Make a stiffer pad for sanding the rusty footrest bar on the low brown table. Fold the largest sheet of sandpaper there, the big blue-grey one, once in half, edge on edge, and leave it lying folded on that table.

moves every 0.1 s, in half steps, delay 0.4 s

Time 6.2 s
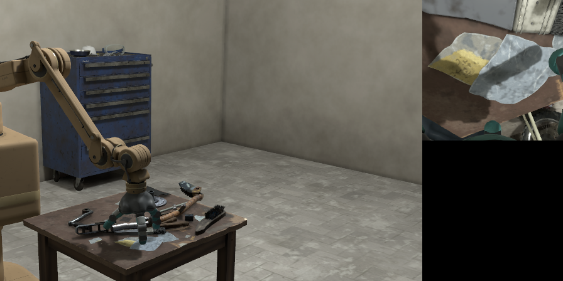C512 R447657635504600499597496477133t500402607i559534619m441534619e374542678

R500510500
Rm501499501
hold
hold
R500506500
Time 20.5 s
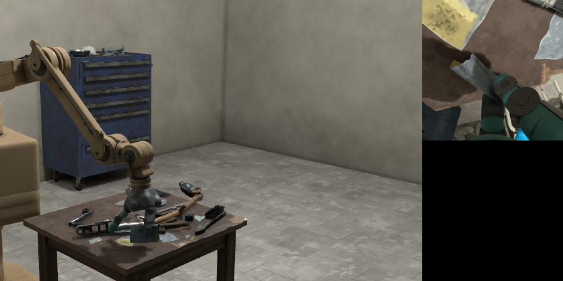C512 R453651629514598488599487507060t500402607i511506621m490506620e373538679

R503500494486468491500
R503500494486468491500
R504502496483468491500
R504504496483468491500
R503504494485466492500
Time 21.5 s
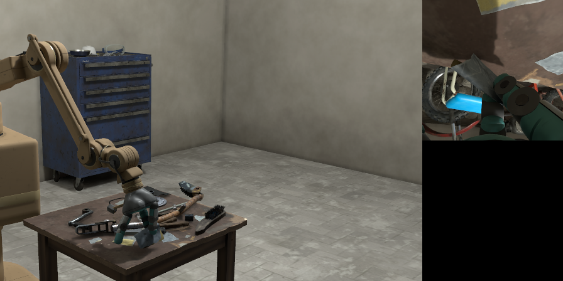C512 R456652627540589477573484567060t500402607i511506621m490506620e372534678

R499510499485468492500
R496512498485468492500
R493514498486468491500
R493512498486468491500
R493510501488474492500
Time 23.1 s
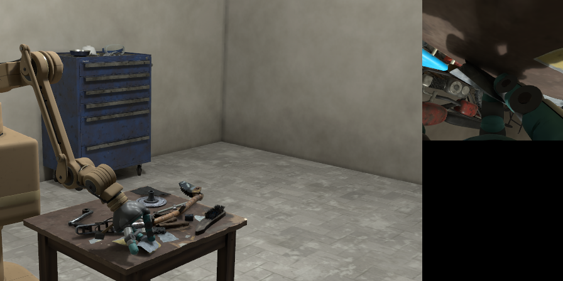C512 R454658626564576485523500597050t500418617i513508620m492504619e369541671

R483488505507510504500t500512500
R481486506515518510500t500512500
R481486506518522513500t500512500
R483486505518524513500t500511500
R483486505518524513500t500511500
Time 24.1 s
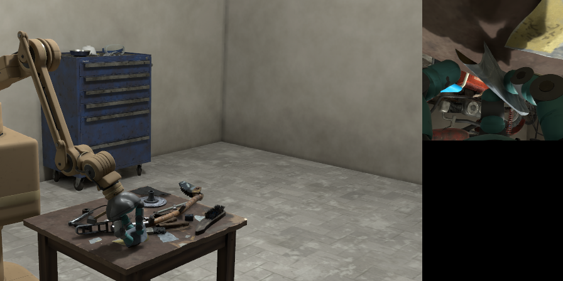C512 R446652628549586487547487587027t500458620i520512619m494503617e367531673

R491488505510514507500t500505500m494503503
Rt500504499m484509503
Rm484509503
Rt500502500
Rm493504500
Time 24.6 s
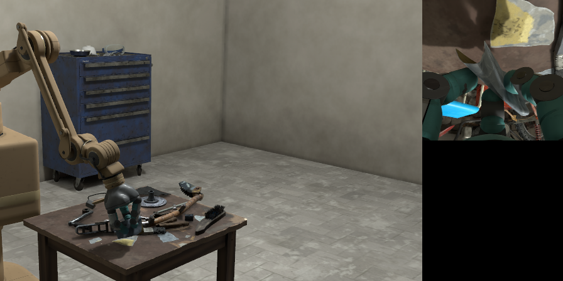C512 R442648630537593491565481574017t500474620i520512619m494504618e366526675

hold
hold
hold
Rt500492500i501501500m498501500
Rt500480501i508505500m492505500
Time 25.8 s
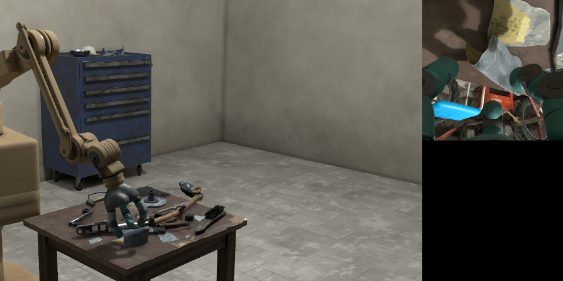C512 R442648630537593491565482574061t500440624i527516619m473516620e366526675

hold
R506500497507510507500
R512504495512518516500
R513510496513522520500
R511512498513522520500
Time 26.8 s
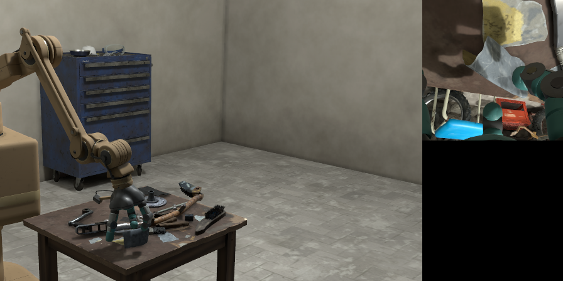C512 R445650629521598497579485559077t500419620i528516619m471517620e369533675

hold
hold
R500498500500500500500
Ri493496500m508496500
Ri492495500m508495500
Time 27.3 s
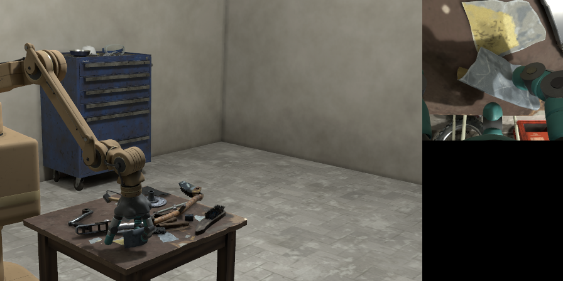C512 R446655629508600504589491544077t500419620i528516619m471517620e371541674

Ri492495500m508495500
Ri492495499m508495499
Ri492495499m508495499
Ri492495499m508495499
Ri492495498m508495498
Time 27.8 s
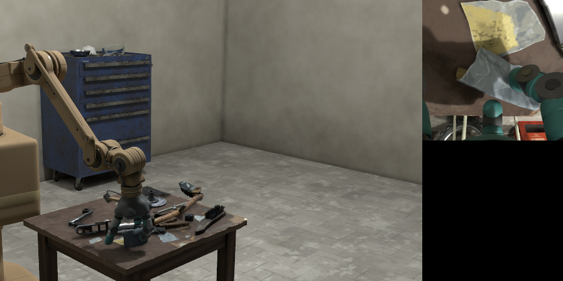C512 R446655629508600504589491544068t500419620i523513620m477513620e371541674

Ri492495497m508495497
Ri492495497m508495497
Ri492495497m508495497
Ri492496496m508496496
Rm507496496
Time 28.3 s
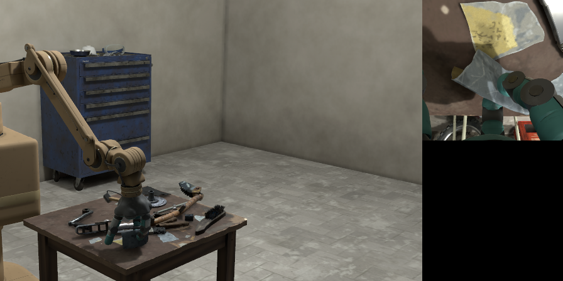C512 R446655629508600504589491544052t500419620i512507619m488507619e371541674

Ri495497498m504497498
hold
Ri497498498m502499499
R500500500i498499499
R500496500
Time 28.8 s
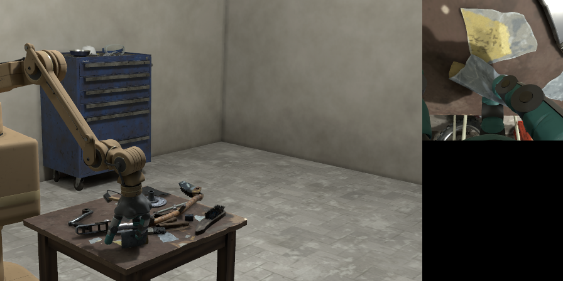C512 R446654629508600504589491544048t500419620i510506620m490506620e371541674

R500494500
R500492500497494497500
R500492500493488493500
R504490499488482487500
R509490497485476484500
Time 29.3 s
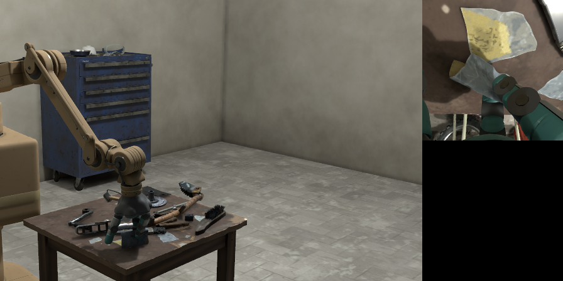C512 R446654629508600504589491544049t500419620i510506620m490506620e371540674

R513492496484474482500
R517492495482472481500
R520496495481472482500
R520498495481474482500
R520500495482474481500
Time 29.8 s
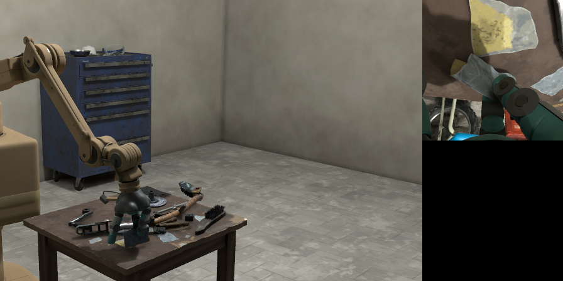C512 R447652628519598495578487561049t500419620i510506620m490506620e370535675

R519502494484474482500
R517506495484474482500
R514508495482474481500
R512512495482474481500
R507514496484474482500
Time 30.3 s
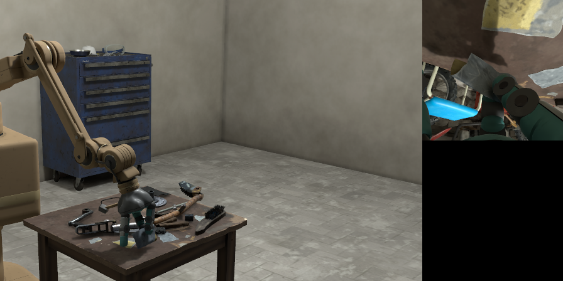C512 R453652627538592487558488581049t500419620i510506620m490506620e370534675

R500516500484474482500
R493518501482474484500
R491516503485478487500
R491512503490484490500
R494506500
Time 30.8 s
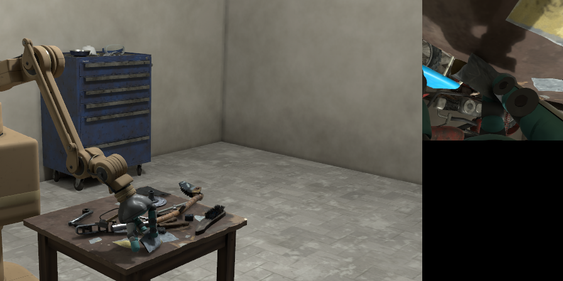C512 R456655626556581484535494594049t500419620i510506620m490506620e370538673

R497502500499498499500
hold
hold
Ri506504503m494504503
Ri508505504m492505504
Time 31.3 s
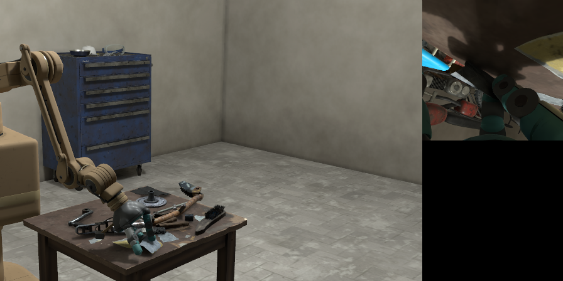C512 R454658626564576485523500597049t500419620i510506620m490506620e369541671

hold
Ri508505503m492505503
Ri508505503m492505503
Rm492505503
Ri508505503m492505503
Rm492505502
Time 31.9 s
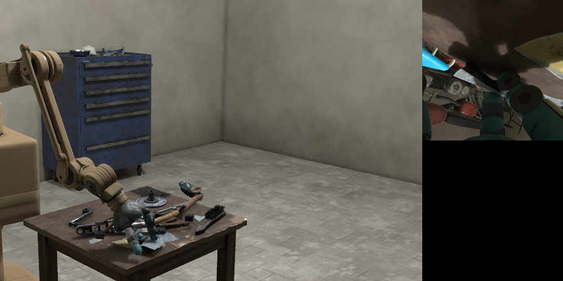C512 R454658626564576485523500597058t500419620i515509623m483510624e369541671

R500502500m492505502
Ri508505503m492505502
Rm492505501
Rm495503500
Rt500502500i505503499m504498497
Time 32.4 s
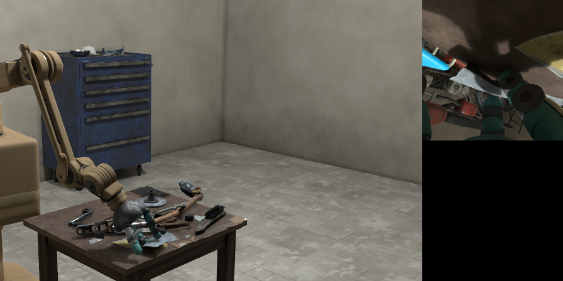C512 R454657626564575485523500597065t500419620i516509623m475514626e369541671

R497500500t500506500i504502496m509495492
R494498503t500508500
R489494502t500510500m504498495
R484490504503502500500t500510499
R481488504508510506500t500511499
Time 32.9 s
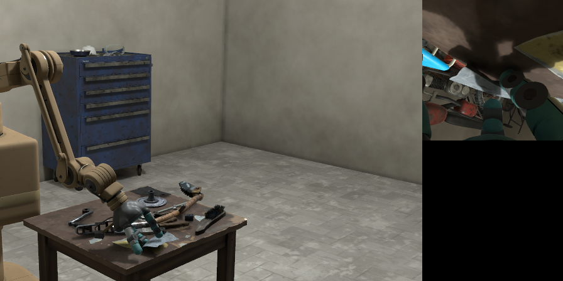C512 R454658626564576485523500597064t500422620i518510622m476514625e369541671

R480488505514518512500t500511499
R481486506518522513500t500511500
R484486507518524513500t500511500
R486484505518524513500t500511500
R486484505518524513500t500511500
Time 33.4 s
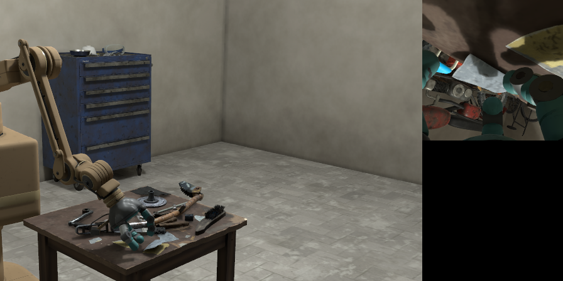C512 R450655627560579485530496595052t500438619i520512619m480512620e368536671

R486482505518524513500t500511500
R487482507518524513500t500512500
R488482508518524513500t500512500
R491482508516522515500t500512500
R496488504511512509500t500511500
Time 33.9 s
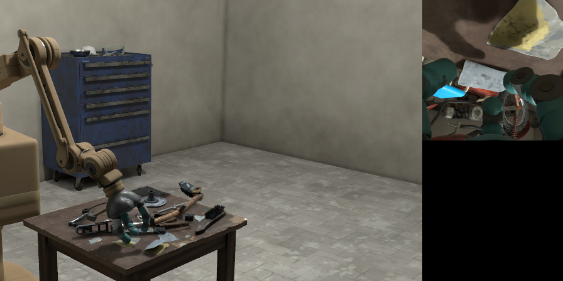C512 R445651628546588487551485584041t500455619i520512619m480512620e367530674

Rt500511500
R500500500500500500500t500505497i492495495m508495495
Rt500501500i500500501m500500499
R504500499t500502501i501501501
R524504491501502501500t500505498i495497497m505497497
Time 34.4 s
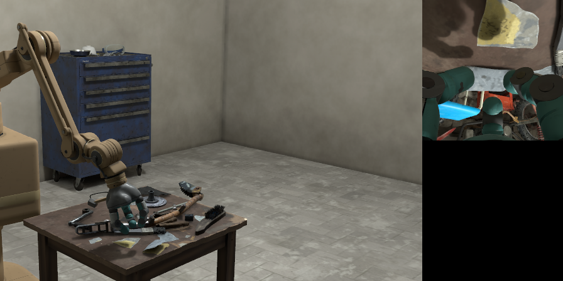C512 R444648630536593492565481574029t500472620i520512619m480512620e366526675

R547510486503506506500t500513493i485491488m514492489
R554516485501508507500t500501501i502501501m498501502
R551518485501508507500t500497503i507504504m493504504
R540524487503508509500
R530530488503508509500
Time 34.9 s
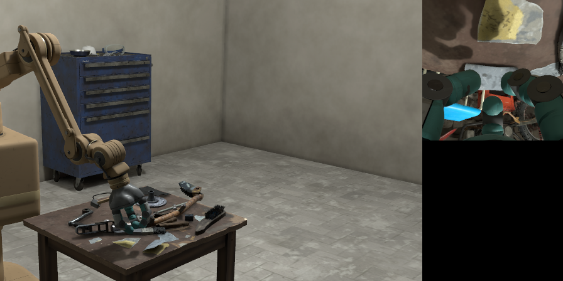C512 R449649628534594492567482572014t500479617i513508616m486508615e368530675

R520532492501508507500
R511530498501508507500
R506526500503506506500
R503522500501504504500
hold
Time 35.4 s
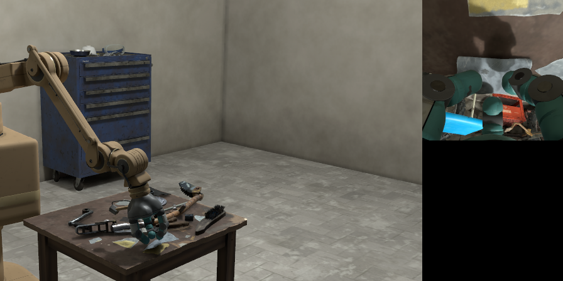C512 R459656625526596492573486567025t500477620i520511619m480511619e373545675

R500508500
hold
hold
R496480501499500493500t500494501i504503500m497502500
R487452504495500486500t500489501i508505500m494504500
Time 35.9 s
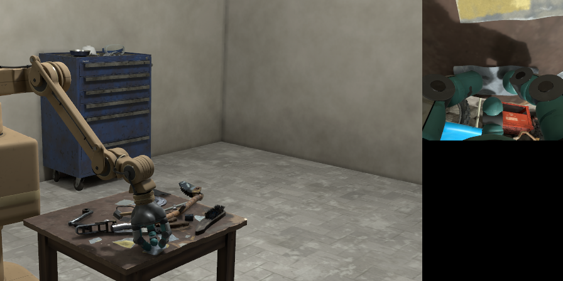C512 R459660625523597491576488564025t500478619i520511619m480512619e374550675

R471432510494500481500t500487500i511506500m491505500
R456426517494500479500t500489500i511506501m490506501
R441428522492500480500t500490500i510506501m489506501
R428430526494500481500t500490500i510506500m489506500
R421438530495500483500t500490500i510506500m489506500
R423448528495500486500t500489500i511506500m489506500
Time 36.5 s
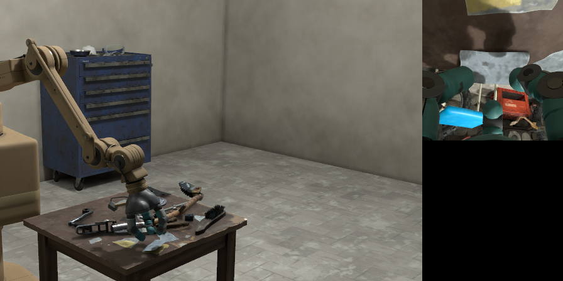C512 R454648627535593487574481565046t500465620i529517619m472516619e370532676

R451470518t500489500i511506500m489507500
Rt500488500i511506500m489507500
Rt500488500i511506500m489507500
R501500499500500500500t500488500i511506500m489507500
R500498500t500488499i511506499m489506499
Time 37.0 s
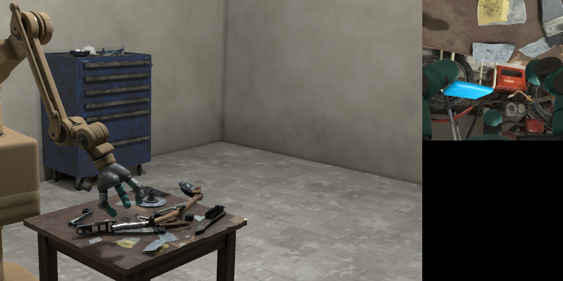C512 R436633634547586482571475566078t500450620i543525620m458524620e359511680

Rt500489499i511506499m489506499
Rt500489500i511506500m489506500
Rt500489500i511506500m489506500
Rt500492500i508505500m492505500
Rt500495500
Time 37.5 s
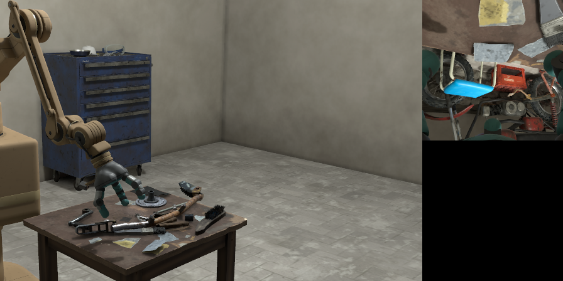C512 R436633633547587482571475566114t500432619i558534620m442534620e359511680

R501500499t500502500i497498500m503498500
R510504496501500501500t500508500i493496500m507496500
R520512492t500511500i491495500m509495500
R533518488501500504500t500511500i492495499m508495499
R540522484501500504500t500511499i491495499m509495499
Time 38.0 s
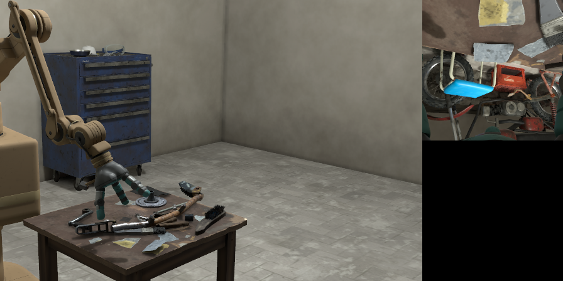C512 R436633633547587482571475566133t500421620i569540620m431540620e359511680

R543526485501500504500t500511499i491495499m509495499
R540526484503502506500t500511500i491495500m509495500
R540524484503502506500t500511500i491495500m509495500
R540526484503500506500t500511500i490494500m510494500
R539528486501500507500t500511500i490494500m510494500
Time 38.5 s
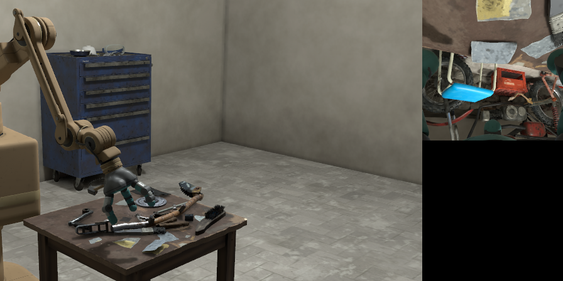C512 R445638630544588484572476566106t500438619i555532620m445532620e364518678

R534526487500500506500t500511500i490494500m510494500
R531526490501500504500t500512500i490494500m510494500
R529526490503500506500t500512500i489494500m511494500
R526526490503500506500t500512500i489494500m511494500
R522522491503500506500t500511500i489494500m511494500
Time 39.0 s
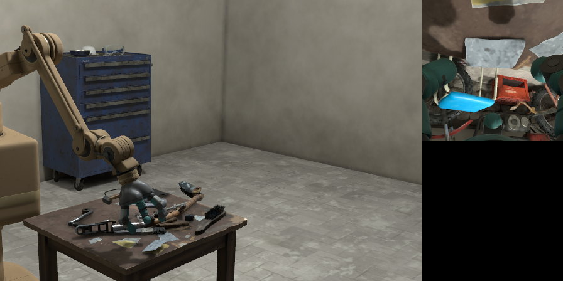C512 R455646626538591485574480565074t500454620i542524620m458524620e369530677

R516518493t500505500i490494500m510494500
R510512496500500503500t500504500i495497500m505497500
R504506499t500504499i496498498m504498498
Rt500510496i490494494m510494494
Rt500501500i498499500m502499500
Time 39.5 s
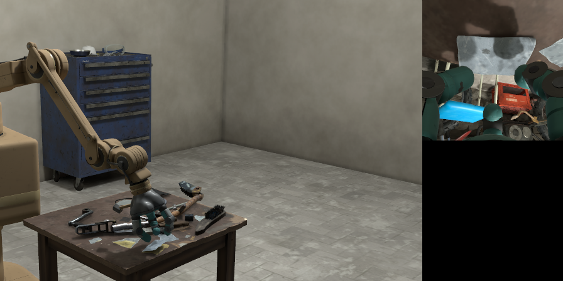C512 R462652623534593488574482564042t500470620i528516620m472516620e373541676

Rt500498501
R500500500
R500512500i502501501m498501501
R501522499
R501524499
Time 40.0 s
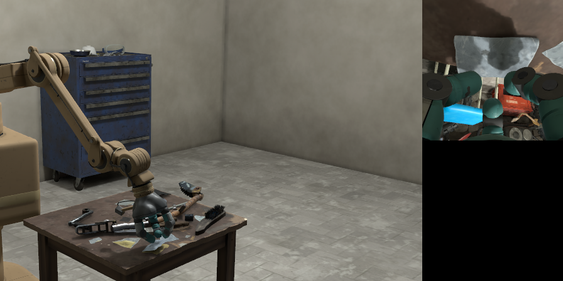C512 R462653623533594487575483564030t500475619i522513619m478513619e373543676

R501522499
R503520500
R503518500
hold
hold
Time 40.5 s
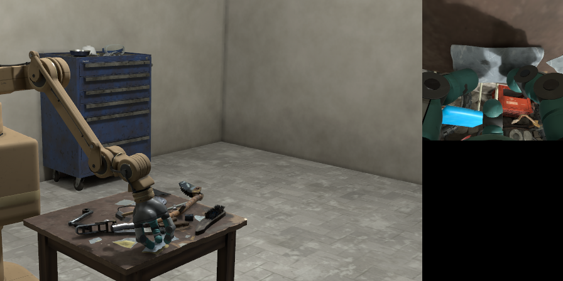C512 R463658623533594487575483564034t500473620i524514620m476514620e374548675

R500504500
R494486503t500498501
R488466505
R474454510
R461454514
R448458518
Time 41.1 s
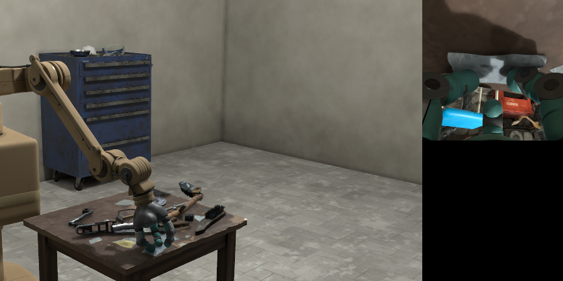C512 R463659623533594487575483564033t500474619i523513619m476514620e374548675

R445466521t500501500
R464480514
hold
R499500501
hold
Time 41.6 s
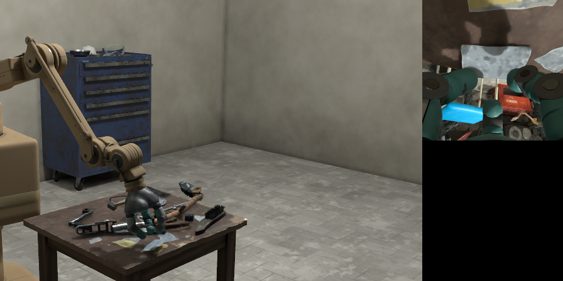C512 R453648627533593487575482564034t500472620i524514620m476514620e369531676

R503500500501500501500
R524512499501502504500
R541526500504502507500
R541534500504502510500
R530538500504502510500
